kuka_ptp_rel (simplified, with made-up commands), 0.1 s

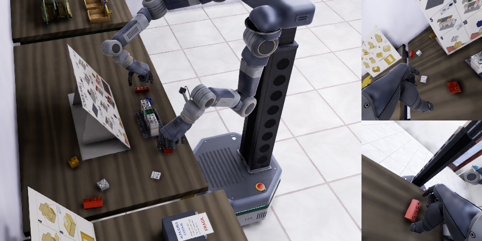R joints 20 68 -89 52 96 -106 -138, 454 -141 51, 0 0 -100, -99 11 0, 56, tips 15 -2 124, 15 95 126, 6 43 74, -9 40 66, -21 39 59. L joints -2 10 28 114 6 -87 -15, 443 320 104, 0 -1 -100, -99 -17 0, 56, tips 15 1 125, 15 -95 126, 7 -44 74, -10 -40 66, -21 -39 59. Torso joints 572. Base. Camera 732 1346 1243, -22 -69 -69, -96 29 1

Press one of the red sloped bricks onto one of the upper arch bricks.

R: GRIP(56.5)
L: PTP_REL {A1 0.02, A2 -0.06, A3 0.03, A4 0.09, A5 0.05, A6 -0.04, A7 -0.02}
